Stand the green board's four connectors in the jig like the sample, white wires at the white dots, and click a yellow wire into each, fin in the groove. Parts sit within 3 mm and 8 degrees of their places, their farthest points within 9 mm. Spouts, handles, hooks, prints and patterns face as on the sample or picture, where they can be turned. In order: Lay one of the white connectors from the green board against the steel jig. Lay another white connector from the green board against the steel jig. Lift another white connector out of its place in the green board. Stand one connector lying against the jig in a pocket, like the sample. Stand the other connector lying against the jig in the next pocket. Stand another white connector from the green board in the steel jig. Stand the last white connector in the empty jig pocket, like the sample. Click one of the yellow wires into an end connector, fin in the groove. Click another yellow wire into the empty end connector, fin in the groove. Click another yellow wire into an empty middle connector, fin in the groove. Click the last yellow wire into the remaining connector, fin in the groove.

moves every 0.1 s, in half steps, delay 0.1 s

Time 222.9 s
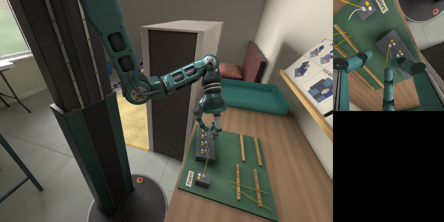C534 R545598370507600497480505598033t500453654i510506652m487507653e476558370

R541524449490460497500
R552552435488460495500
R556562431488458495500
R550568429488456493500
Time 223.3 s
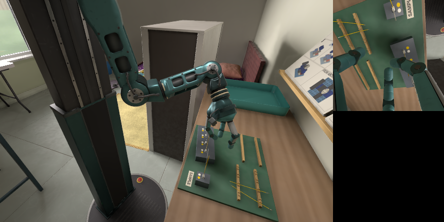C534 R554604359510599492453512587039t500443652i510506652m487507653e475558368

R544572429488456493500
R538574432488456493500
R532572434485456491500
R525562442487460491500
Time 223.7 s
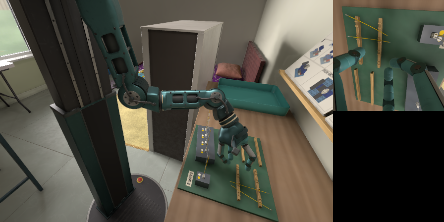C534 R563619344517598487428522566040t500442652i510506652m487507653e475558365

R517550455492468492500
R511528475496482496500
R502510492498494498500
hold
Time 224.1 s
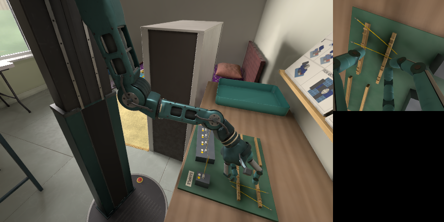C534 R567627336523596486418527550040t500442652i510506652m487507653e476558362

hold
hold
hold
R500520500
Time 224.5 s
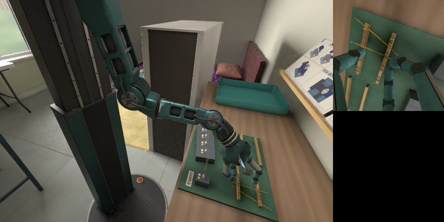C534 R567627336524596486418528549040t500442652i510506652m487507653e476558362

R500538502
R500540502
R500532500
R500522500
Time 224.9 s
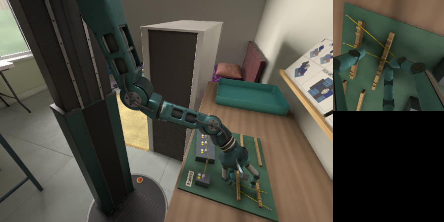C534 R567634336524596486418528549040t500442652i510506652m487507653e478557362

R500514500
R500508500
hold
R500502500500500502500m500500499
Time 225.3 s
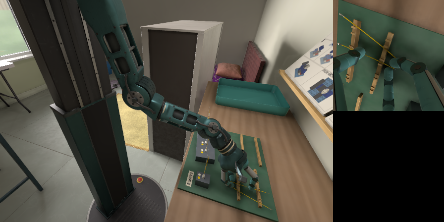C534 R567637336524596486418528549039t500442652i510506652m488507653e480557361

hold
hold
Ri498499500m502499500
Ri498499500
Ri498499500
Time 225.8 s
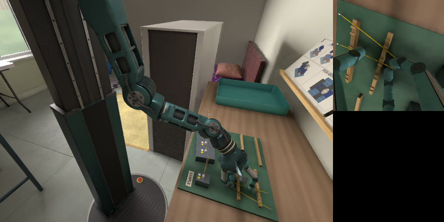C534 R567637336523596486417527549038t500442652i510506652m488507652e480557361

Ri498499500m502499500
Ri498499500m502499500
Rm502499500
Rm502499500
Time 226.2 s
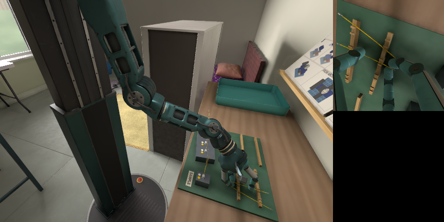C534 R567637336523596486417527549035t500442652i507504652m491505652e480557361

Rm502499500
Ri500500501m502499500
Ri501500501m502499500
Rm502499500
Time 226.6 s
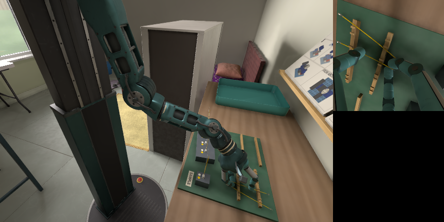C534 R567637336523596486417527549033t500442652i507504652m492505652e480557361

Rm502499500
Ri501501499m501500500
Ri502501500m499500500
hold
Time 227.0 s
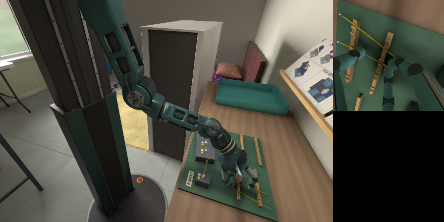C534 R567637336523596486417527549032t500442652i507504653m494504652e480557361

Ri500500501
hold
hold
Ri499500500
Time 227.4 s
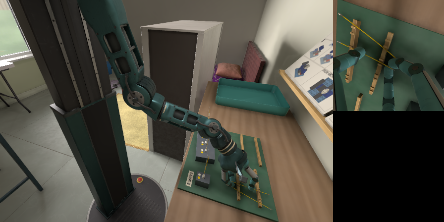C534 R567637336523596486417527549033t500442652i507504653m493504652e480557361

hold
R502498498i499500499
R504494496500500498500
R508486496
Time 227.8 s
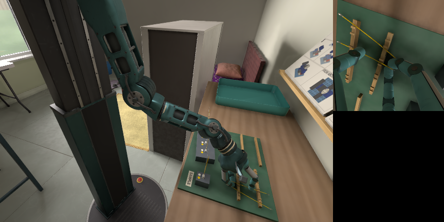C534 R567637336523596486417527549032t500442652i507504653m493504652e480557361

R508476496500498496500i501500500
R510466495500498496500
R512460495500498496500
R516458493500498494500
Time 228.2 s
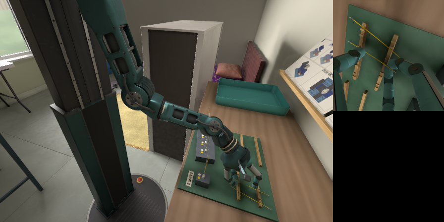C534 R569632335526596486418530548032t500442652i507504652m493504652e479557361

R519458491498500494500
R523458491498500494500
R527458490500498494500
R527460488500498494500
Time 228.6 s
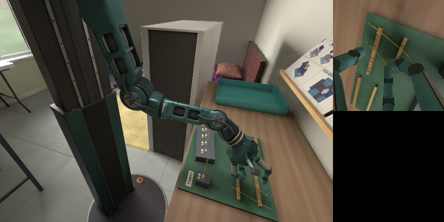C534 R573623334530594485419534548033t500442652i507504652m493504652e478557361

R529466488500498494500
R529472488500498494500
R525476490
R520484493498500498500
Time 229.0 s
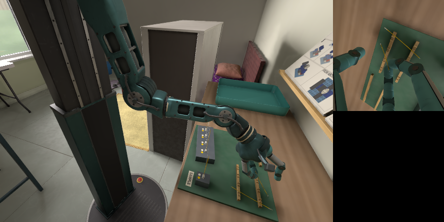C534 R579616331534593485419537546033t500442652i507504652m493504652e481556360

R514488495498500498500
R510492497500500498500
R504496498
hold
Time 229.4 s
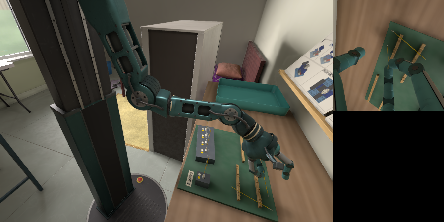C534 R583612330535592485420538546033t500442652i507504652m493504652e484555359

hold
Rt500504500
Rt500523500
Rt500517503
Rt500516502
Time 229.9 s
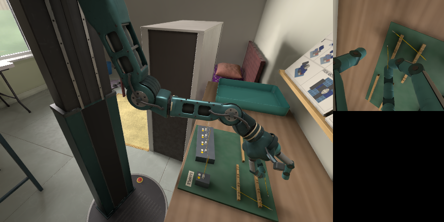C534 R583612330536592485420539546029t500448652i507504652m493504652e484555359

Rt500516501
Rt500519499
Rt500519498
hold
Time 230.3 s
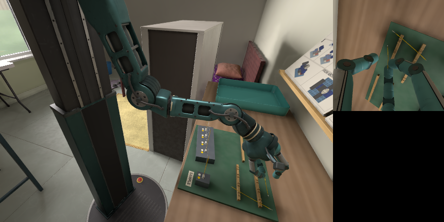C534 R583612330536592485420539546013t500472654i507504652m493504652e484555359

hold
hold
hold
R500500500508518496500t500505500i497498500m503498500
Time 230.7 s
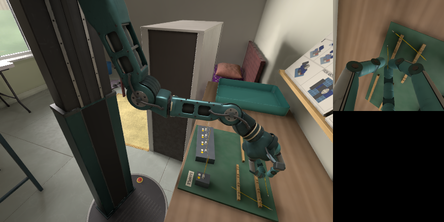C534 R583612330536592485420539546005t500484653i507504652m493504652e484555359

R500500500514536493500
R502500500510528495500t500505500
Rt500505500
Rt500502499i498499499m503498499
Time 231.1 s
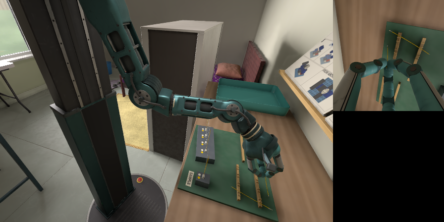C534 R583612330536592485430538561000t500488653i505503652m495503653e485555360

Rt500505497i493496496m507496496
Rt500507495i490494493m511494493
Rm509495494
Rt500508496i491495495m509495494
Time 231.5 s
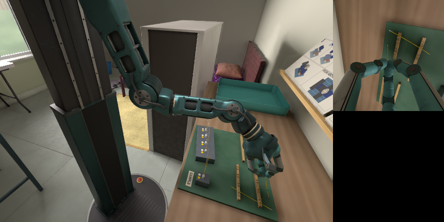C534 R583612330536592485431537561000t500489652i504502652m496502652e486555360

Ri491495495m510494494
R500498500
R498490500
R498480500
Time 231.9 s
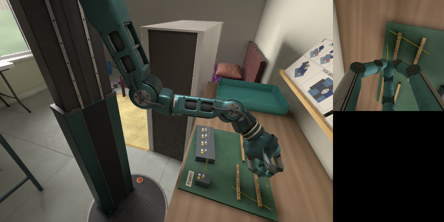C534 R583612330536592485431538561000t500489652i503502652m496502652e486555360

R492470502
R486464505
R490476505
R496492502
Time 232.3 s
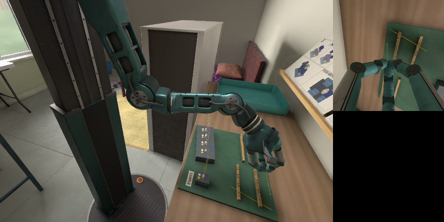C534 R581606330536592485431538561000t500489652i503502652m496502652e483556360

hold
hold
R500506500524522493500
R498512500547544483500
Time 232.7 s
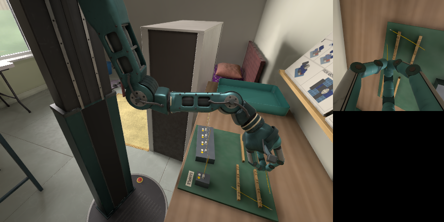C534 R581605331536592486432537563000t500489652i503502652m496502652e483556360

R498514498553554481500t500507497m509495494
R500512498553554481500
R502506498551556481500t500506497i492495495
R502504500549558481500
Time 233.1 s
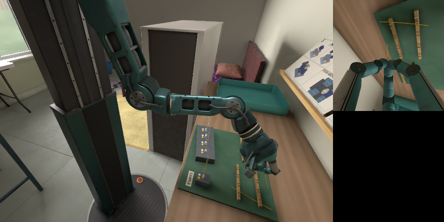C534 R581608331548587505468512594000t500489652i503502652m496502652e483556359

R504500500547558483500
R504498500547560483500
R504496498545562485500
R502494498543564487500
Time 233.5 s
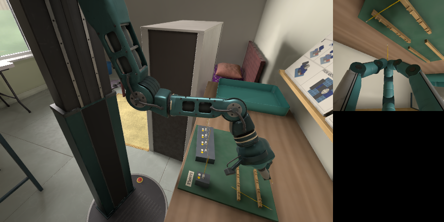C534 R582608331563577510511478597000t500489652i503502652m496502652e484555358

R500492500541566488500
R498492504539566488500
R495492510537566490500m508495495
R491490513538568494500
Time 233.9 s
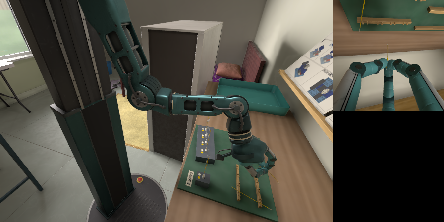C534 R582606331572569499550449570000t500489652i503502652m496502652e485555358

R487490519538568496500
R482490527536570496500
R476488535534570498500
R473486544532570500500
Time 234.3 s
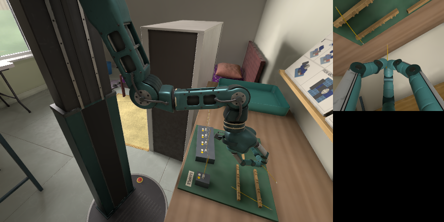C534 R578604336569569480572434521000t500489652i503502652m496502652e486555360

R469484552530572500500
R465482558530572500500
R465480560530572498500t500506498
R468478562528574496500
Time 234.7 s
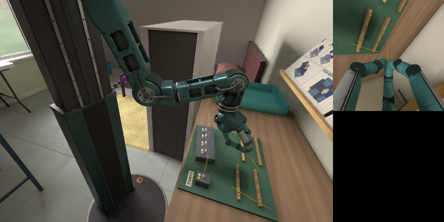C534 R571600347554576463569435466000t500489652i503502652m496502652e487555363

R466480562528574496500
R464484562528574496500t500506497
R460488564530574498500
R460492564532572502500
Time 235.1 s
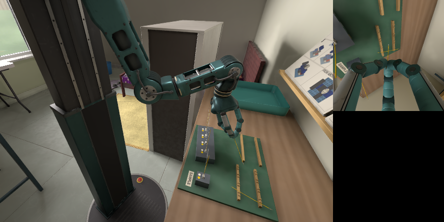C534 R563596361532583455536445424000t500489653i503502652m496502652e487555367

R464492566534570502500
R470492568536570502500
R474492570538570506500
R480490571541568508500
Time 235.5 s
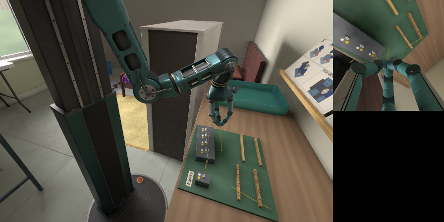C534 R555595376510594467490468406000t500489653i503502652m496502652e485555369

R486490571541564508500
R490496565539556508500
R495510546524534505500
R499522524508512502500
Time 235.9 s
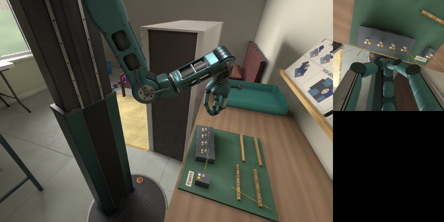C534 R552594391495600494451493413000t500489653i503502652m496502652e484555369

R501518510
hold
hold
hold
R498502496506502496500
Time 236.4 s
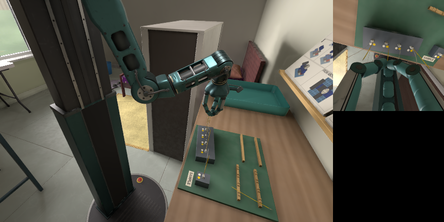C534 R552597393495600495449493414000t500489653i503502652m496502652e483556369

R496502496512502493500
hold
hold
hold
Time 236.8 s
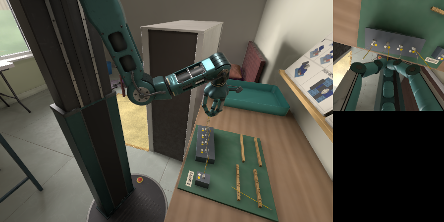C534 R551597393498600501448499414000t500489653i503502652m496502652e480557368

R500502500
hold
R498502500
R498504500
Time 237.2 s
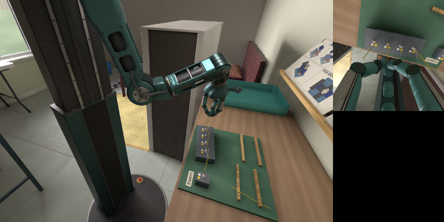C534 R551597393498600501448499414000t500489653i503502652m496502652e480557368

R498506500
R498504500
R498502500
R498504500
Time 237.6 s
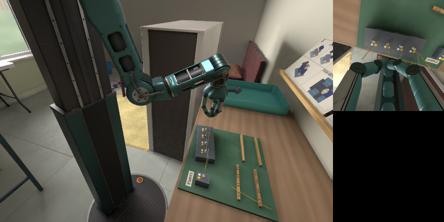C534 R551598393498600501448499414000t500489653i503502652m496502652e480557368

R500506500
R502506500
hold
hold
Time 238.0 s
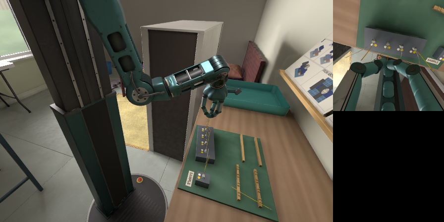C534 R551599393498600501448499414000t500489653i503502652m496502652e479557368

R500500500
hold
Rt500507497i491495495m510494494
R498504500t500508496i490494494m511494493
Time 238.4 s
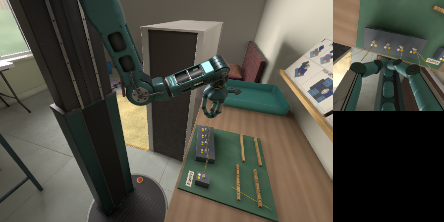C534 R551599393498600501448499414000t500489653i503502652m496502652e479557368

R498510500
R498512500i490494493
R500512500t500508496
R500512500
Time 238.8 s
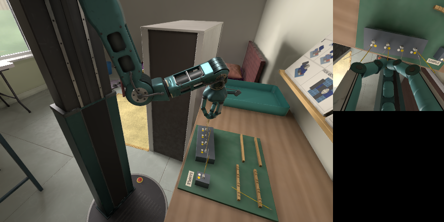C534 R551601393498600501448499414000t500489653i503502652m496502653e479557368

R500512500
R500510500
Rm512493492
hold
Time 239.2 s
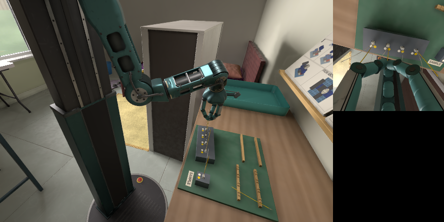C534 R551603393498600501448499414000t500490652i503502651m495503653e479557368

hold
Rt500497499i503501500m497501500
hold
R500500500m497501500
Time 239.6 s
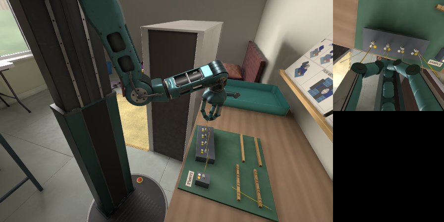C534 R551603393498600501448499414000t500491651i503502651m493504654e479557368

Rt500496500i503501500m497501500
Rt500496500m497501500
Rt500496500i503502500
Rt500495500i503502500m499500499
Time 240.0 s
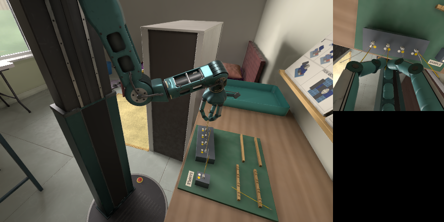C534 R551603393498600501448499414006t500486651i506503651m489506654e479557368

Rt500494501i504502501
Rt500494501i504503502m501499499
Rt500493501
Rt500493501
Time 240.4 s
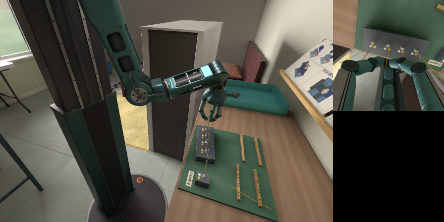C534 R551603393498600501448499414012t500480651i509505651m489506653e479557368

Rt500493501
R500494500t500478501
R500468500t500478501
R504446496498496498500t500479500
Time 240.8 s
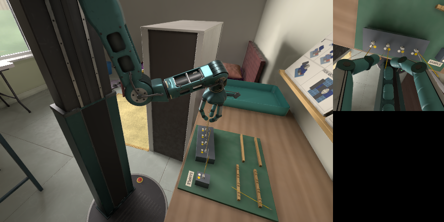C534 R551603393498600501448499414022t500468653i512507653m489506653e479557368

R517470477486476499500t500488499
R529510456472452500500
R537532446466438500500
R541536443466434500500
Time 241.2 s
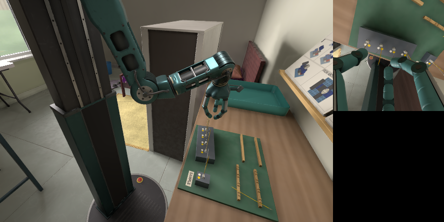C534 R553597390499600493459493409036t500447653i512507653m489506653e485555368

R541534445468432500500
R539530448472430500500
R537526448478428499500
R539522450480428501500
